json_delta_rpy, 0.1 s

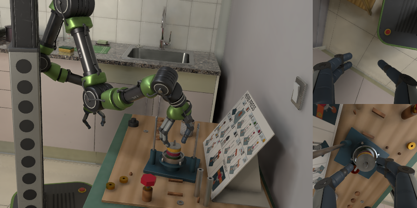R 413 -602 952, -2 -1 -100, -98 -19 2, 53, tips 0 -35 145, 12 34 146, -12 34 147. L 232 227 641, 25 1 -97, -97 -4 -25, 59, tips 0 39 145, 12 -37 146, -12 -37 146. Base. Camera 5 -1633 1500, 28 89 -35, 96 -27 9

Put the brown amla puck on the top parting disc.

{"right": {"position": {"x": 8.9, "y": 15.5, "z": 1.7}, "rotation": {"roll": 0.2, "pitch": -0.1, "yaw": 0.6}, "grip": 0.43}}
